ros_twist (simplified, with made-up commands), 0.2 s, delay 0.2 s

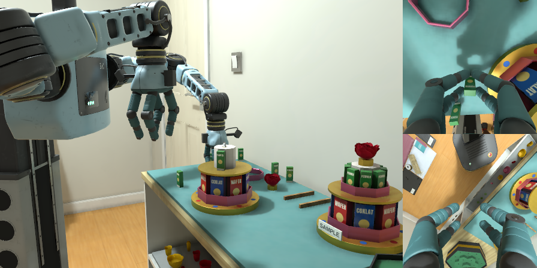R 327 -202 277, 0 0 -100, 36 93 0, 35, tips 19 -26 131, 19 25 131, -19 26 131, -19 -26 131. L 423 235 73, 0 0 -100, 43 -90 0, 1, tips 18 10 128, 19 -7 128, -19 -16 131, -19 17 130. Base. Camera 503 -898 398, -11 98 -18, 99 11 -2

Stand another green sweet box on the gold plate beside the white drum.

right_twist: {linear: {x: -0.001, y: 0.002, z: 0.001}, angular: {x: 0.00, y: 0.00, z: 0.00}}
right_gripper: {position: 0.035}
right_thumb: {thumb_x: 0.000, thumb_y: 0.000, thumb_z: 0.000}
right_index: {index_x: 0.000, index_y: 0.000, index_z: 0.000}
right_middle: {middle_x: 0.000, middle_y: 0.000, middle_z: 0.000}
right_ring: {ring_x: 0.000, ring_y: 0.000, ring_z: 0.000}
left_twist: {linear: {x: 0.162, y: -0.077, z: 0.165}, angular: {x: 0.00, y: -0.01, z: -0.63}}
left_gripper: {position: 0.015}
left_thumb: {thumb_x: 0.000, thumb_y: 0.000, thumb_z: 0.000}
left_index: {index_x: 0.000, index_y: 0.000, index_z: 0.000}
left_middle: {middle_x: 0.000, middle_y: 0.000, middle_z: 0.000}
left_ring: {ring_x: 0.000, ring_y: -0.007, ring_z: 0.001}
cmd_vel: {linear: {x: 0.000, y: 0.000}, angular: {z: 0.00}}
